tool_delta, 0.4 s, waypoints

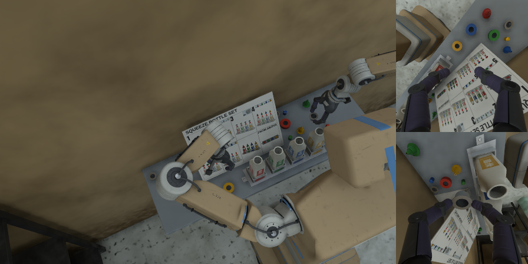R 329 1300 688, -35 94 -1, 8 2 -100, 33, tips 0 -25 146, 0 24 147. L -72 1226 454, 0 100 0, -93 0 37, 44, tips 0 31 146, 0 -30 146. Base. Camera 2286, -11 89 44, 99 13 0

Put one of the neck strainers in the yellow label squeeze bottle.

R503562477496500494486t500502499i500497499 L500500500500500500501t500500500
